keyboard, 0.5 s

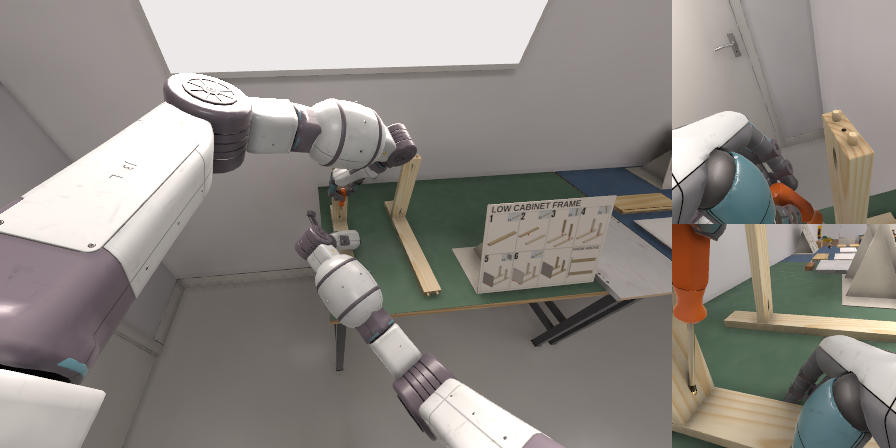R 29 718 599, -7 84 54, 99 1 12, 34, tips 22 20 153, 22 94 155, 9 56 79. L 27 515 646, -7 96 29, 97 1 23, 11, tips 24 -42 152, 35 -77 154, 9 -70 153. Base. Head 2 46. Camera 1538, 0 72 70, 100 0 0

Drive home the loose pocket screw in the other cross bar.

R> x15 L> a3 f1 s1 k2 e40 j14 x11
